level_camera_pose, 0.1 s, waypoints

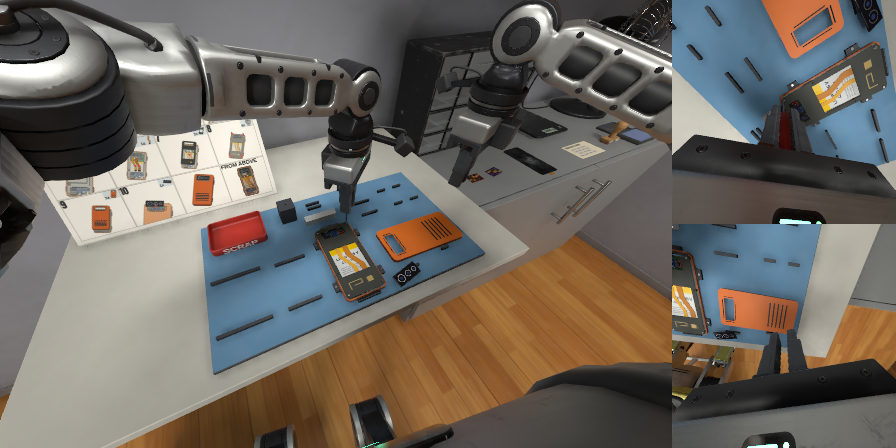R 223 266 360, 0 100 0, 70 0 71, 11. L 23 326 354, 1 100 0, -36 0 -93, 12. Base. Head -15 47. Camera 406, 0 74 68, 100 0 0
R556567340500600500570500571011 L506582339501600500464500407012 B500500500 E500500

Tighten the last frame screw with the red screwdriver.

L506582339501600500417501444000 E499500
